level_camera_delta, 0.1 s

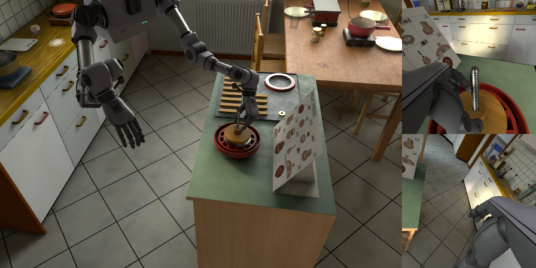R -269 747 828, 0 100 0, 72 0 -70, 96, tips 15 -12 123, 26 105 124, 5 106 125, -16 106 122, -40 102 103. L 154 999 1150, -45 87 -21, -49 -5 87, 31, tips 15 -15 124, 23 -78 126, 5 -43 72, -11 -41 63, -27 -39 56. Base. Camera 1929, -2 67 74, 100 3 0

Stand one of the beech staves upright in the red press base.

L500500500500500500499t500500500i500501500m500500501r500501503l500501503
